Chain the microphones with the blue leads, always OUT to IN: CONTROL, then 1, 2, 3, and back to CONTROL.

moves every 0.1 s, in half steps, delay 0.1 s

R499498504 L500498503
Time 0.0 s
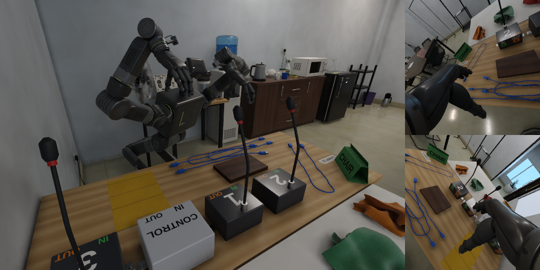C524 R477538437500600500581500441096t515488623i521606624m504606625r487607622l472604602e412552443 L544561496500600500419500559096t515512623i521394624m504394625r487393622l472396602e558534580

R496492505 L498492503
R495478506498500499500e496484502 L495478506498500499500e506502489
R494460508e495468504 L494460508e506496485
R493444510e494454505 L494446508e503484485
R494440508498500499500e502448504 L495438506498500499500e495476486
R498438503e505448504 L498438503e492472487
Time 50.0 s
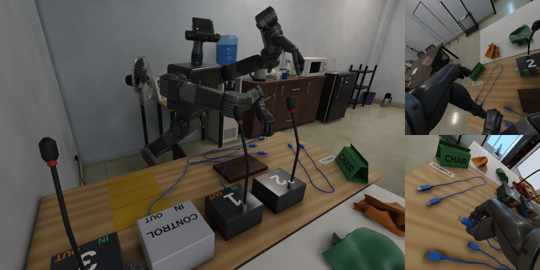C524 R583604492509600503531500405009t515535624i521560625m504556625r487553622l472554609e528551449 L583524468500600500419500559096t515512623i521394624m504394625r487393622l472396602e591515545

R426456407500530500500e449398433
R423466406500532500500e440400438
R421474405499532502500e435402447
R418480406499532502500e429402456
R417482408499530502500e424416458
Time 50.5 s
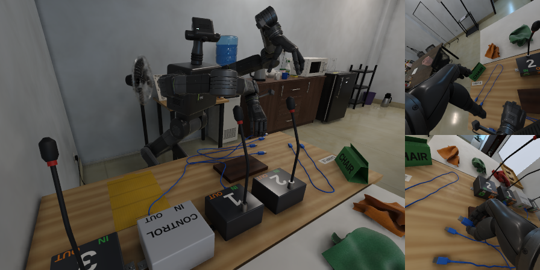C524 R567597472510600501509500400009t515535624i521560625m504556625r487553622l472554609e517532437 L583524468500600500419500559096t515512623i521394624m504394625r487393622l472396602e591515545

R415486409500530500500e420432463
R413490409499530502500e414458456
R412492410499532502500e409480452
R412498412499532502500e407502451
R411500414500530500500e401508456
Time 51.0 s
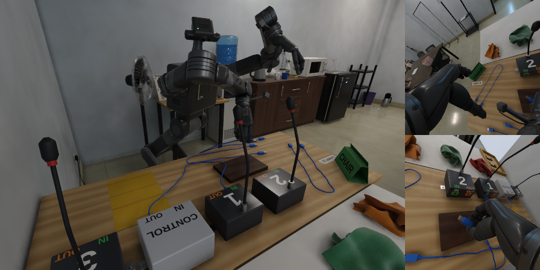C524 R547594450509600499483500401009t515535624i521561625m504556625r487553622l472554609e497517427 L583524468500600500419500559096t515512623i521394624m504394625r487393622l472396602e591515545

R411500414498530499500
R409502418497530501500
R409504420499530502500
R409506420499530502500
R406508421500530500500
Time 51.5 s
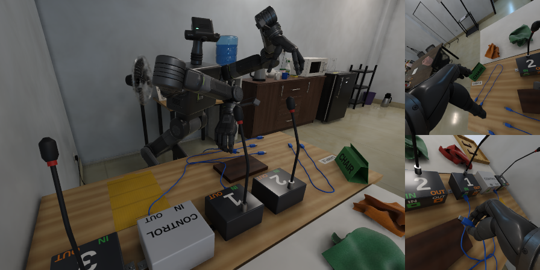C524 R525595429509600496459500409009t515535624i521561625m504556625r487553622l472554609e472521417 L583524468500600500419500559096t515512623i521394624m504394625r487393622l472396602e591515545

R406510421498530499500
R407510424497532501500
R407512424497532501500
R407516424499530502500
R407520425498530499500
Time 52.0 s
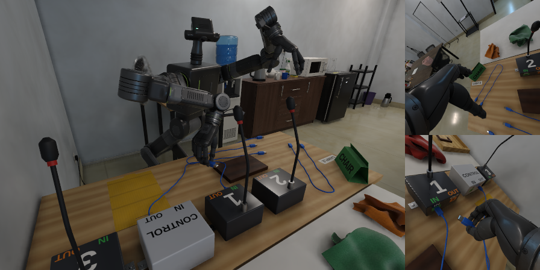C524 R503599410508600494438500422009t516535624i521561625m504556625r487553622l472554609e445529416 L583524468500600500419500559096t515512623i521394624m504394625r487393622l472396602e591515545

R407522424498530499500
R409524424497530501500
R414530424499530502500
R418536423499530502500
R433542425498526499500
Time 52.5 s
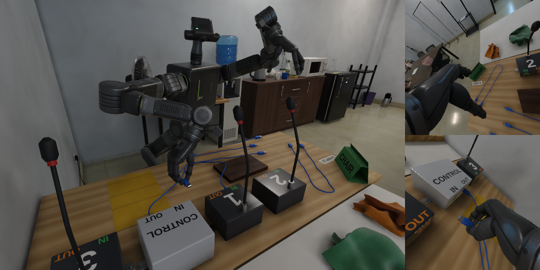C524 R479606389505600492419500442009t516535624i521561625m504556625r487553622l472554609e423541422 L583524468500600500419500559096t515512623i521394624m504394625r487393622l472396602e591515545

R452542430497520501500e494516504
R475540443497512501500e510508495
R494530459e520506493
R505518476
R504508491
